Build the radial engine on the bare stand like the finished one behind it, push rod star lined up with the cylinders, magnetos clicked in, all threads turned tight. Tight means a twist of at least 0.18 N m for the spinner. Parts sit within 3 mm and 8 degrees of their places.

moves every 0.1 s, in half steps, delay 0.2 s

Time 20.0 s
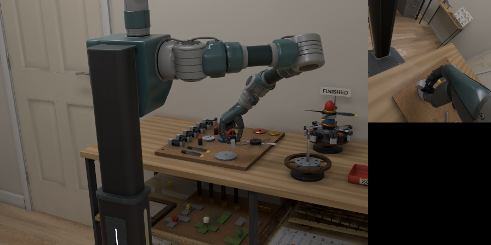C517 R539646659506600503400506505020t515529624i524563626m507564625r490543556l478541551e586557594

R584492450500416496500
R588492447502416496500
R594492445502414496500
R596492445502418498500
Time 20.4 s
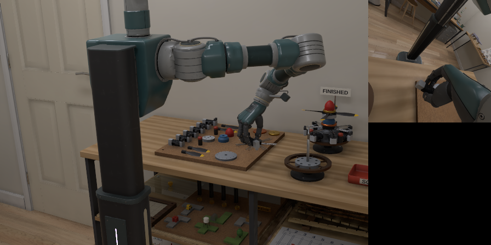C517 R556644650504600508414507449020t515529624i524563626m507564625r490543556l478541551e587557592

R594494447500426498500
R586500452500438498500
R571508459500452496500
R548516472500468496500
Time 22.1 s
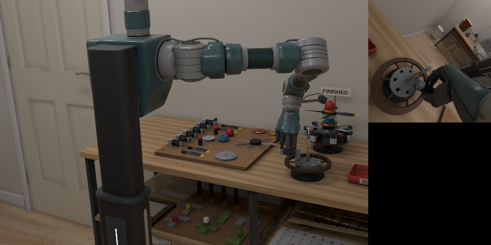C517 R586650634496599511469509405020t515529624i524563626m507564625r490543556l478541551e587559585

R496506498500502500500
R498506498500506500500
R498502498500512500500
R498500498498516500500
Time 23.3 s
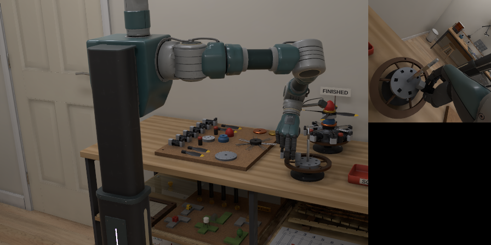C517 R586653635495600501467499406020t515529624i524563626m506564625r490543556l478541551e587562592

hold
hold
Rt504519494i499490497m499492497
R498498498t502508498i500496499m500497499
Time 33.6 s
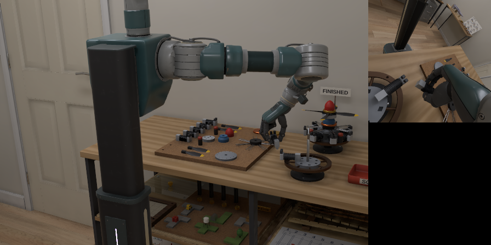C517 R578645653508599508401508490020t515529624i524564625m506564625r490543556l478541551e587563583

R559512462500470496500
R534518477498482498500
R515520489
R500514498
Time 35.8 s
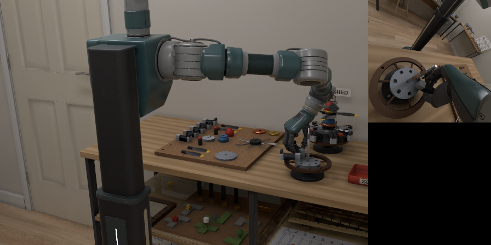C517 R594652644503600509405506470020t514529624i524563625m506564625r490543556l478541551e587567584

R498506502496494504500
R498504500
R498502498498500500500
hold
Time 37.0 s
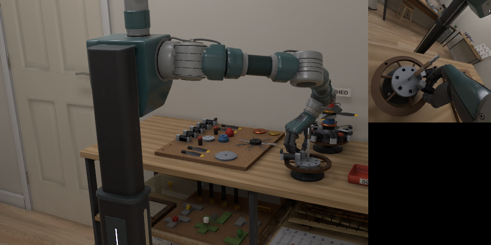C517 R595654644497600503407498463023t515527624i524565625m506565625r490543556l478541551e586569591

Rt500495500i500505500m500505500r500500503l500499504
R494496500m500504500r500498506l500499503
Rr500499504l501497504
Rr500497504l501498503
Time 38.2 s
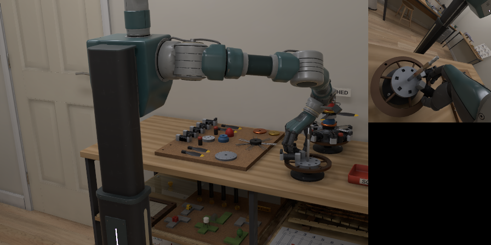C517 R594653644497600503407498463043t514518624i524576625m507576626r490540565l479538559e586569591

R485442509500514500500
R464434523500528498500
R434442545500542498500e504478478
R409464565500554500500e501484486
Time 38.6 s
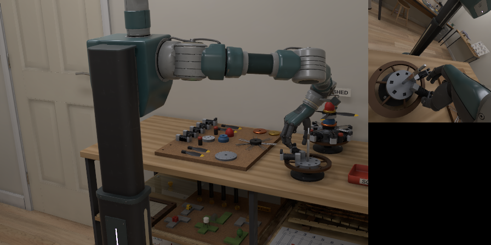C517 R593646645497600504406498467045t514517624i524577625m507577626r490540566l478539560e587566588

R396488576500564500500e500496494
R390506580500570500500e500504500
R387514582500576500500e500504504
R392514578500576500500e499502510
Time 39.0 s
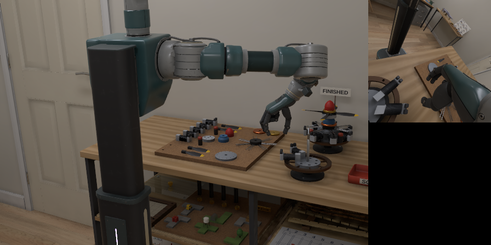C517 R575639659500600503400500509045t514517624i524577625m507577626r490540566l478539560e587563584

R398516572502574498500e500492522
R407514567502570498500e499480536
R424510554502558500500e497476544
R438506545502546500500e495478546
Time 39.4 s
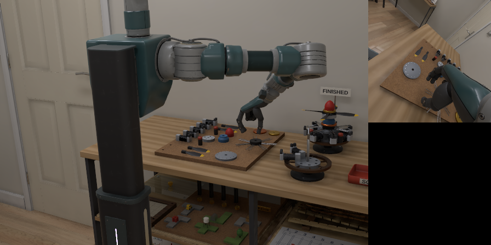C517 R553642674502600502418500557045t514517624i524577625m507577626r490540566l478539560e587563587

R447508538502540500500e493482546
R445508536502540500500e493498546
R443508536500542500500
R439508539500544500500
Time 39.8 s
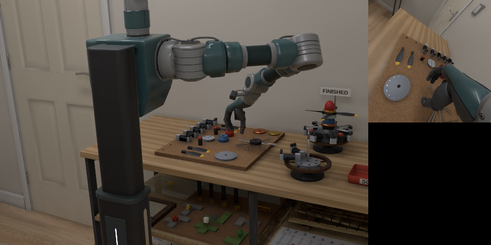C517 R541644683502600501441500581045t514517624i524577625m507577626r490540566l478539560e586558597

R439508543500544500500e485576535
R436510545502546500500e479596535
R424512554500560500500
R402512573502570500500
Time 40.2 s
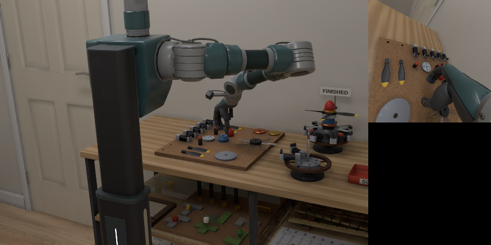C517 R529645691501600500468501595045t514517624i524577625m507577626r490540566l478539560e583564606

R387514582502574500500
R387516582502570500500e394564628
R396516572502562500500e387550614
R409518563502552500500e389538594
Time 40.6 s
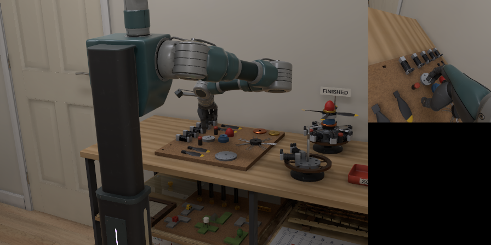C517 R510648706500600499514501599045t514517624i524577625m507577626r490540566l478539560e571582625

R428520549500538500500
R445524536500526498500
R468526520500514498500
R485524507
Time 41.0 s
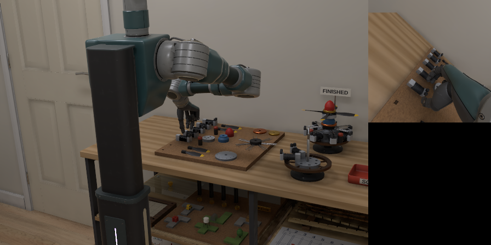C517 R494652717499600499544501590045t514517624i524577625m507577626r490540566l478539560e550590645

R498512500502502500500
hold
R498500498
hold
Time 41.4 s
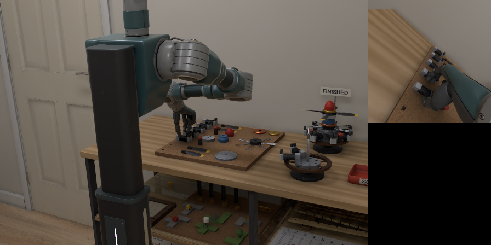C517 R490656720500600500550500586045t514517624i524577625m507577626r490540566l478539560e543594647

hold
hold
hold
R500500500
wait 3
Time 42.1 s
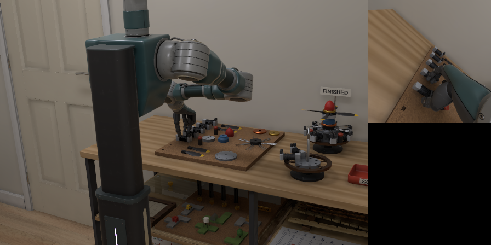C517 R491656720500600500550500586045t514517624i524577625m507577626r490540566l478539560e543594647

R498512498502500502500t501506500i500495500m500494500
R498524498504500504500
R500528496t500506500i500495500m500494500
R498522498t500504500i500495500m500494500
R498516500t500504500i500495500m500494500
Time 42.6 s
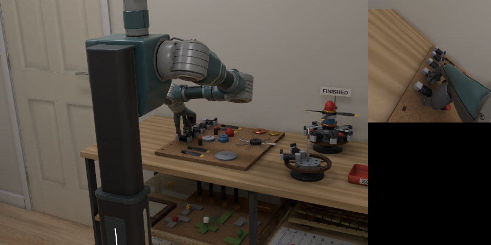C517 R491658720499600501550500586040t515520624i524575625m507574626r490540566l478539560e543595646

R496510500t500504500i500495500m500494500
R498504500t500504500i500495500m500494500
R498502498t500504500i500495500m500494500
Rt500499500i500495500m500499499
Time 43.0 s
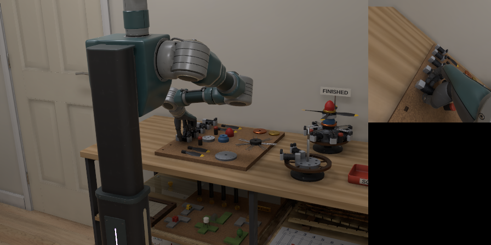C517 R491662720498600501550500586026t515526624i524567625m506565626r490540566l478539560e543597645

R496502498t500504499i499498499m500497498
Rt501513497i499495498m499493497r500500498l501500498
Rt501521494i498492497m499490496r500500497
R498498498t502522493i499490497m499488496l501500497
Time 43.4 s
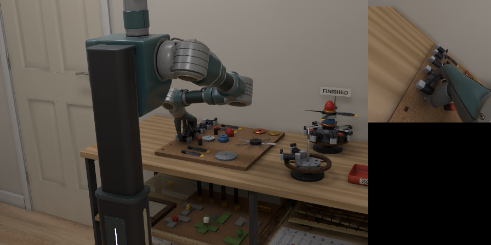C517 R491663720498600502550500586023t515526625i524564626m507564625r490540566l478539560e543598645

R498486500r500500497
R500472498500498500500r500500497l500500498e510482505
R511452491500494500500t501521493r500500497l500500498e528470498
R530442480500488500500i498490497r500500497l500500498e549464486
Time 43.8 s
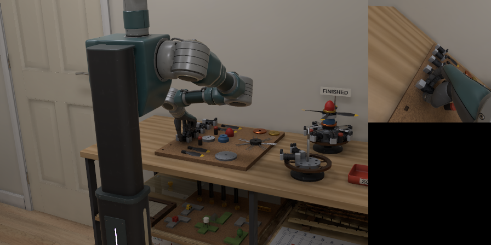C517 R491662720498600501550500586020t516528624i524564625m506563626r490540563l479539557e543597645

R559444462498480500500e579460460
R585454442496474500500r500501497l500501498e601458434
R604466430496468500500e609458408
R610476426496462500500e604452394
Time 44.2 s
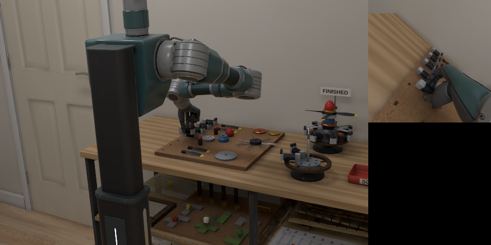C517 R497652716498600501543500590020t515529624i523564625m506563626r490540559l479540554e553590642

R610482424496458498500r499501499l500501498e595446383
R608482424496456498500
R608482424496454498500
R610480426494454498500r500501499
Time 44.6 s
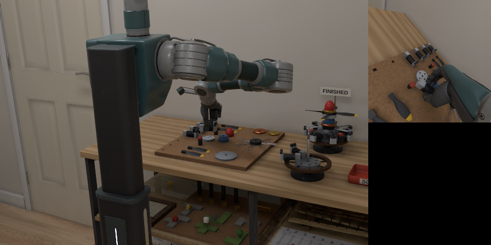C517 R519646701499600498518502598020t515529624i523564625m506563626r490541557l479541552e574581621

R608482426496452496500
R606482428496452496500e524446396
R602484430496454496500e515446409
R597482433496456498500
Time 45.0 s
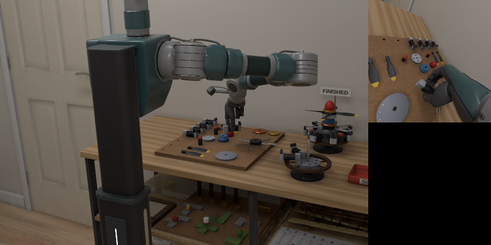C517 R542643686502600496486504599020t515529624i523564625m506563626r490542556l478541551e585570596

R598484431496456496500
R600484427498454496500t500521493r500501500
R602482426498452496500
R604482424498454498500
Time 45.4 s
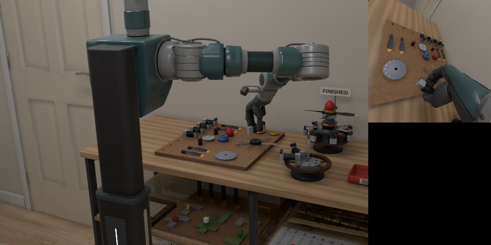C517 R563640672506600495456507590020t515529624i523564625m506563626r490542556l478541551e587562578

R606482424498456496500
R608484424498458496500
R600500427498460496500e499498492
R585524438498466498500e501502510
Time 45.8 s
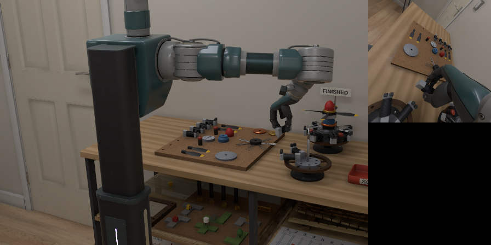C517 R583637659509600497434508574020t515529624i523564625m506563626r490543556l478541551e586562567

R562546455500474498500
R534558475500480496500
R513552487498488496500
R500538496498494498500
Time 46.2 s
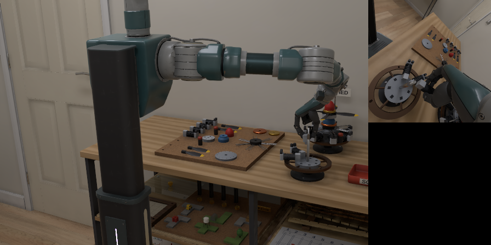C517 R604640645511599501416509554020t515529624i523564625m506563626r490543556l478541551e586562567

R496520498
R496508498
hold
hold
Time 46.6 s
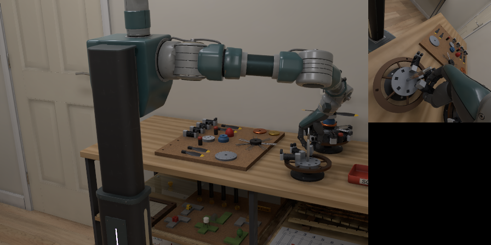C517 R606649644512599501413510549020t515529624i523564625m506563626r490543556l478541551e586565570

hold
hold
hold
R496496500
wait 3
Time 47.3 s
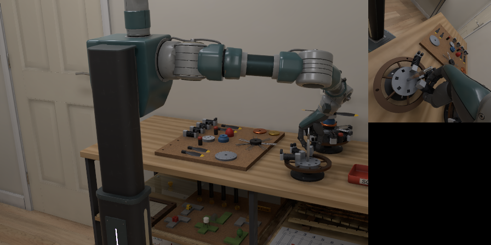C517 R607649644513599501413511549020t515529624i523564625m506563626r490543556l478541551e586565570

R496500500502498500500
R496506500504496502500
R496508500506494502500
R496510500
R496506500502502500500
R496504502500508500500
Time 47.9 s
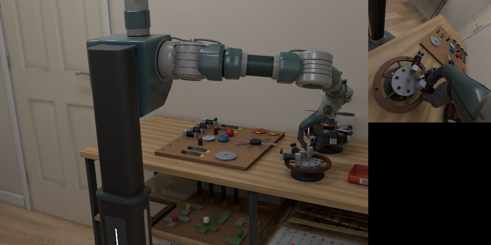C517 R606650644511599503412509547020t515529624i523564625m506563626r490543556l478541551e586566571

R496500500500514500500
R494500498502516502500
R496500496504510504500
R498502496503500508500
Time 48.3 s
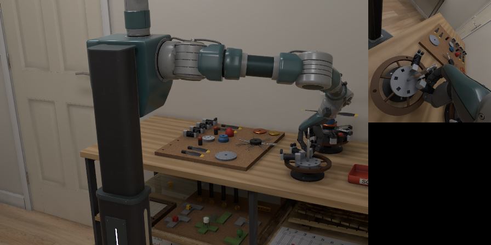C517 R606652644511599503414508551020t514529624i523563625m506563626r490543556l478541551e586566570

R500504496503490510500
R500506496503486512500
R500508496501488510500i499491497m500487494
R500510496500494506500
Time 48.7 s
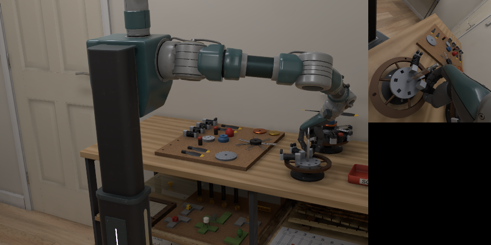C517 R606652644506600505415502552020t513529624i523563625m506563626r490543556l478541551e586567571

hold
R496502498
R496500498500500500500
hold
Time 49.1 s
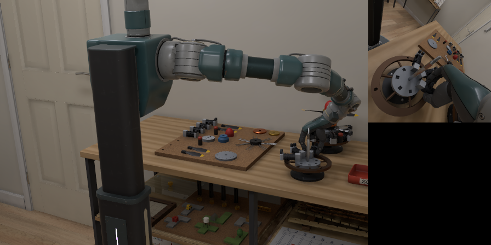C517 R607654644501600506412498548020t514528624i523563625m507563626r490543556l478541551e586569574

hold
Rt502513497i499495499m499492497
R496496496t500502500i500499500m500499500
Rt500499500i500501500m500501500
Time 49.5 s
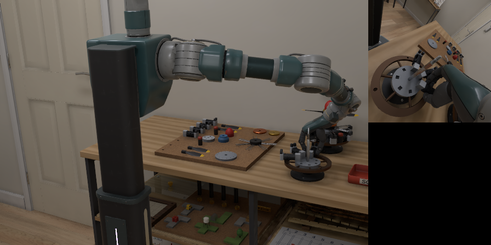C517 R607654644500600506412497548020t514528624i523563625m507563626r490543556l478541551e586569574

R498494498t500499500i500501500m500501500
R498494498t500499500i500502500m500502500
R496490500t500498500i500502500m500502500
R496484500t501494499i500507499m500508499r500498502l500499501
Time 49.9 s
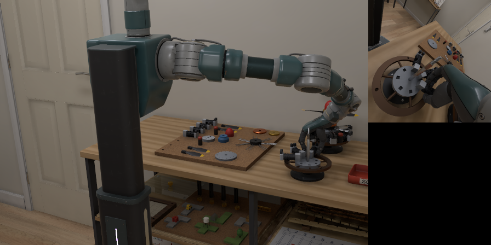C517 R607653643500600506412497548024t514526625i523565625m507565626r490543556l478541551e586569574

R496476500500500500500t501496500i500506500m500507499r500498504l500499503
R498460500i500504500r500497504l501497504
R498446500m500501500r500499506l501499505
R498438500
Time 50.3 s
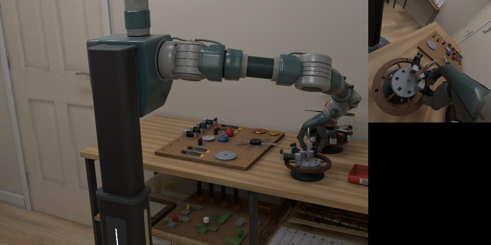C517 R607650643500600506412497548035t514521624i523571625m507572625r490541559l478540553e586568573

R496436502t501500500r500500504l500500502
R496446500l500500502
R496460500r500500502
R496478500l500500502
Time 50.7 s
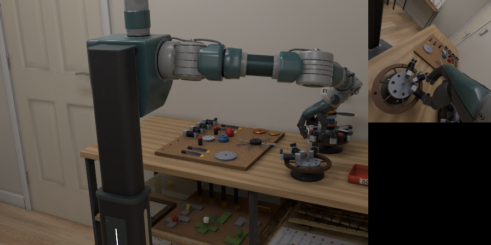C517 R607638643501600506412498548036t515521625i523572625m507572625r490540565l479539557e586565569

R498490500
hold
hold
B500501500
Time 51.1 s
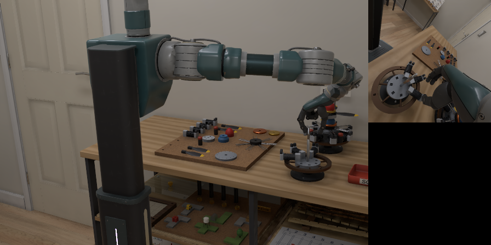C517 R607634644501600506412498548036t515521625i523572625m507572625r490540566l478539559e586564568

B503509497
B507523491
B512539485
B516550482
B518554481
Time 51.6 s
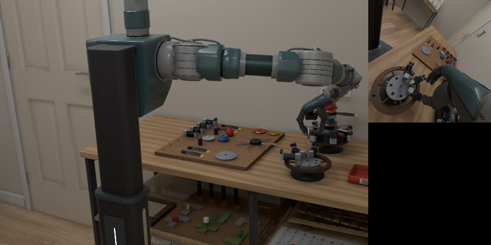C517 R606634644500600506413497549036t515521625i523572625m507572625r490540566l478539559e583564569

B517551482
B513541485
R503502492 B508527490
hold
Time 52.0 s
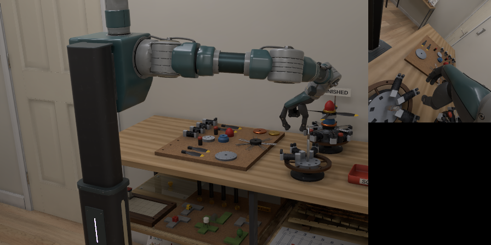C517 R591633653501600506415498553036t515521625i523572625m507572625r490540566l478539559e566564578

hold
hold
hold
hold
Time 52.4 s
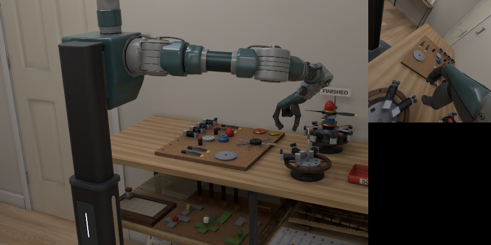C517 R587634655501600506416498555036t515521625i523572625m507572625r490540566l478539559e561564581

hold
hold
hold
hold
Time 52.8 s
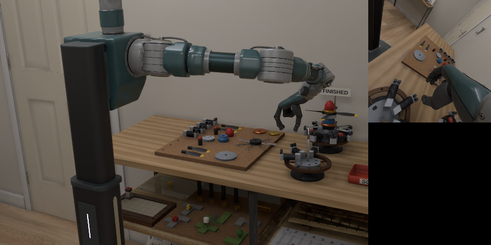C517 R588634654501600506416498555036t515521625i523572625m507572625r490540566l478539559e561564581

hold
R494498502i500501500
R487500507500502500500t500495500i500505500m500505500
R477502516500506500500
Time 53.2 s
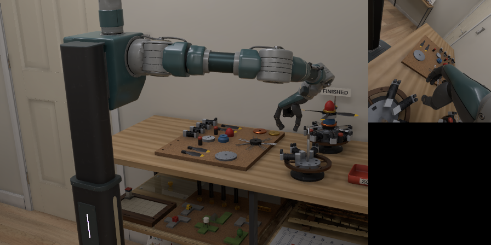C517 R588634654501600506416498555036t515521625i523572625m507572625r490540566l478539559e561564581

R462504531500512500500
R446506546500518500500
R429510563500528498500
R414514574500536498500
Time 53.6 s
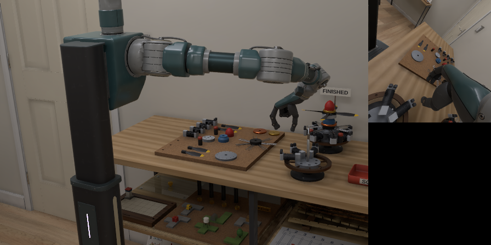C517 R584635658501600506419497558045t515517625i523576625m507577625r490540566l478539559e561564580

R406514581500542500500
R403514585500546500500e506502525
R408514581498548500500e508500533
R412512576500548500500e509496543
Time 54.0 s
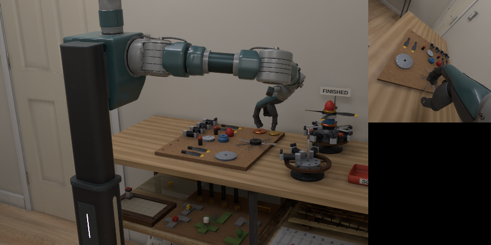C517 R568637672502600504434498576045t515517625i523577625m507577625r490540566l478539559e561564580

R418512570500544500500e508500549
R423510566502542502500
R425512562500542502500e504522556
R421512564500544502500e499544562
